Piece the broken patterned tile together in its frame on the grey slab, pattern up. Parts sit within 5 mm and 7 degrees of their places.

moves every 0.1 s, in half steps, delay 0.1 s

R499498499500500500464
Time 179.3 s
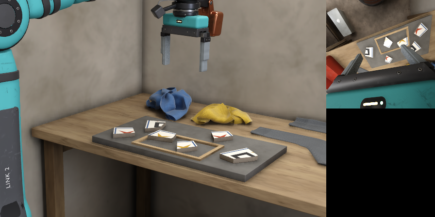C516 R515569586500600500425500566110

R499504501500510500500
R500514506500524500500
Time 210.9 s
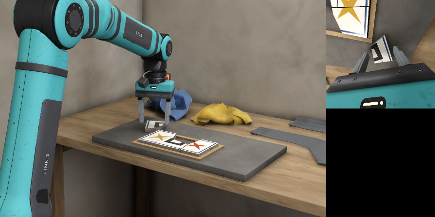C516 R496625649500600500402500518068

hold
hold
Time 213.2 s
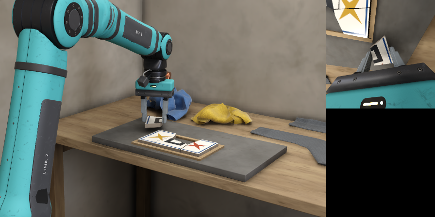C516 R496623648500600500402500520051

R523474466500562500500
R529480456500584500500
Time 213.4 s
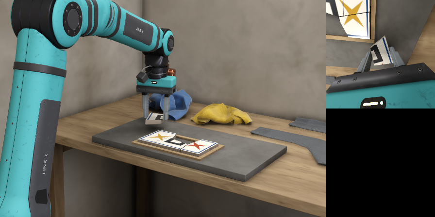C516 R498620646500600500405500532051

R535482446500600500500
R538486440500608500500
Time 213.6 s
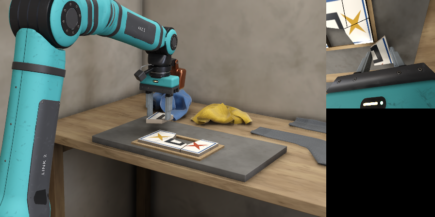C516 R499619644500600500412500548051

R540488440499612498500
R539492438499614499500
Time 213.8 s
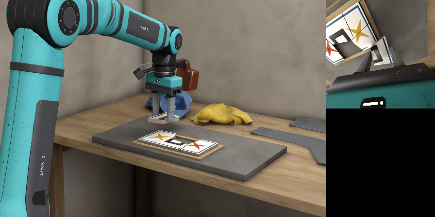C516 R503618638500600500437499578051

R539494439498614499500
R539498439500614500500
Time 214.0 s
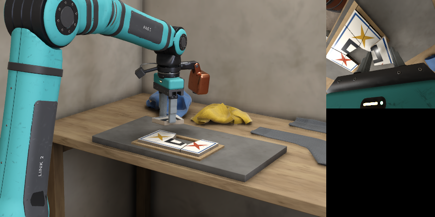C516 R507617633500600500466500594051

R539502440500614500500
R538504441500612498500
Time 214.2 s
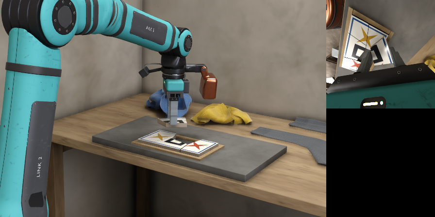C516 R510618628500600500499500600051

R536506445500604498500
R530510454500588498500
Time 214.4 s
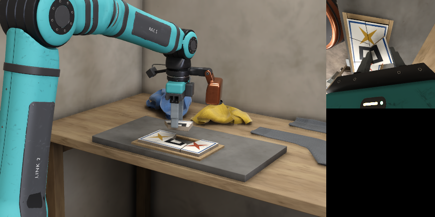C516 R513618623500600500531500595051

R522514465500568500500
R514514476498544501500
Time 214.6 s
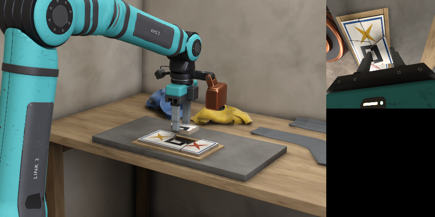C516 R516619620500600500554499584051

R507510485498524501500
hold
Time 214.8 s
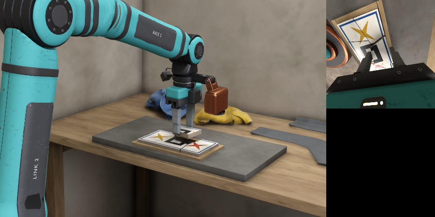C516 R517621618500600500564500577051

hold
hold
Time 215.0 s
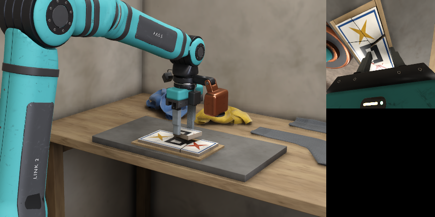C516 R517621617500600500566500575051

R501502502497500503500
R501510502494500505500
R501518502490500506500
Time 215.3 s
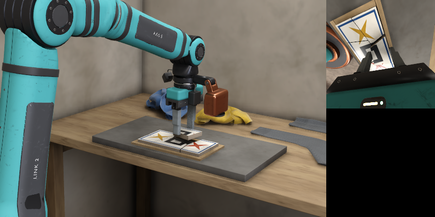C516 R517621617500600499566501575051

R499522498488500508500
R499520498
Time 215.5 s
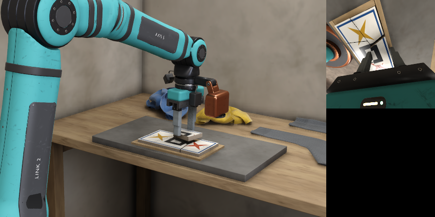C516 R517622618498600498566503575051

R497516497
hold
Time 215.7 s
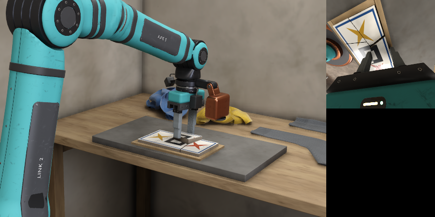C516 R517625618496600494566507575051

R499504498
hold
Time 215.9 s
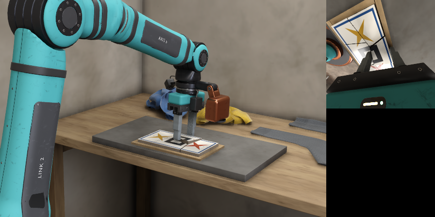C516 R517626618495600493566508575051

hold
hold
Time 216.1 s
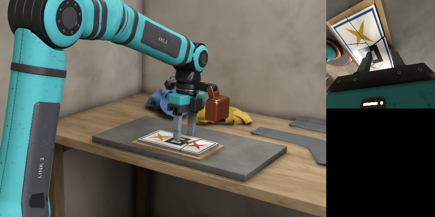C516 R517627618495600493566508575051

hold
R499496498500500500526
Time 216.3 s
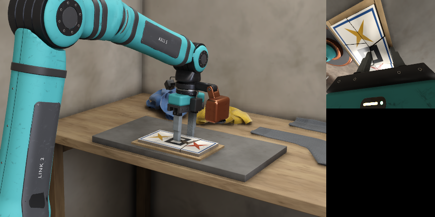C516 R517627618495600493566508575051

hold
hold
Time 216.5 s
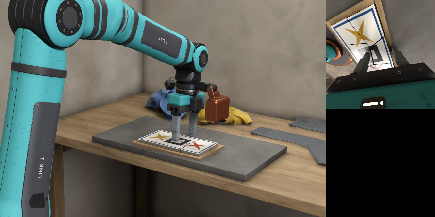C516 R517626618495600493566508575074

hold
R500492497
R500478497
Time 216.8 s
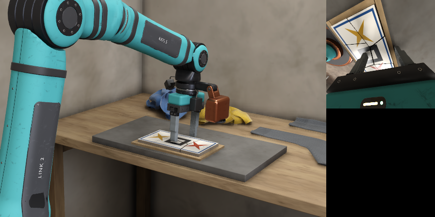C516 R517626618495600493566508575077

R502460493502500499500
R505442488506500495500
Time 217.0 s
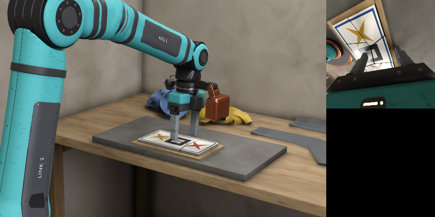C516 R517625618495600493566508575077

R510418478510500494500
R515388466512500492500
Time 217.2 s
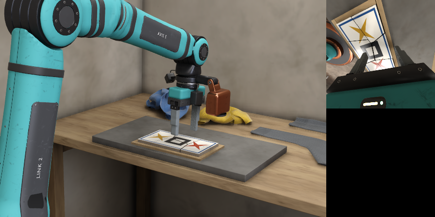C516 R518620617497600495566506575077

R518380460510500494500
R515390463
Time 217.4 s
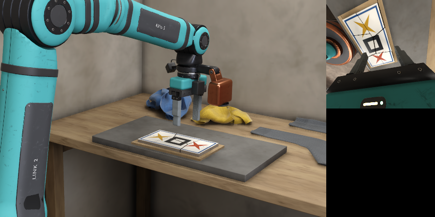C516 R519611614499600498566502575077

R510422472
R505456485
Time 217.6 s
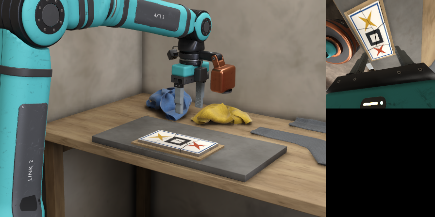C516 R521602611500600500566500575077

hold
hold
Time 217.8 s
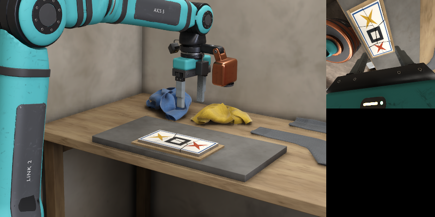C516 R521598610500600500566500575077

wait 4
R497500500
hold
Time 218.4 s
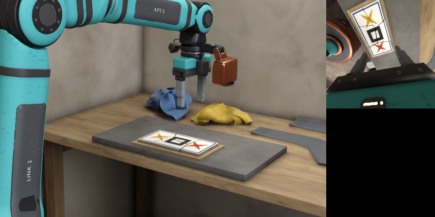C516 R521598610500600500566500575077

hold
hold
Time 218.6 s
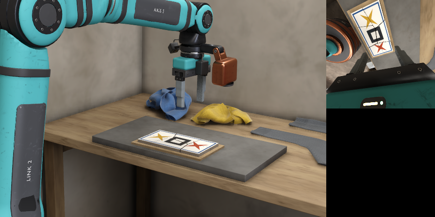C516 R521599610500600500566500575077

hold
hold
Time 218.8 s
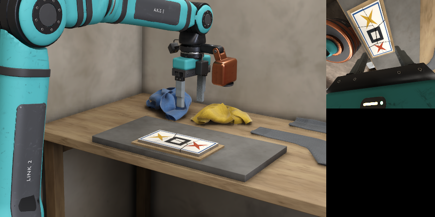C516 R521599610500600500566500575077

hold
hold
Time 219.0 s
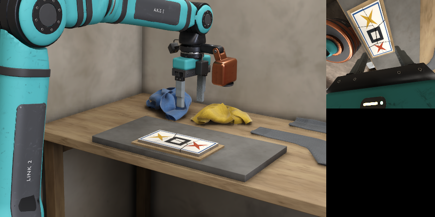C516 R521599610500600500566500575077

hold
hold
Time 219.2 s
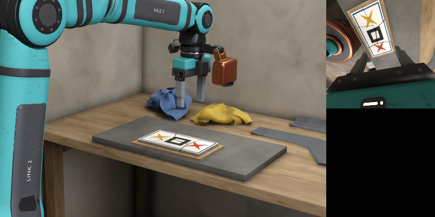C516 R521599610500600500566500575077

done
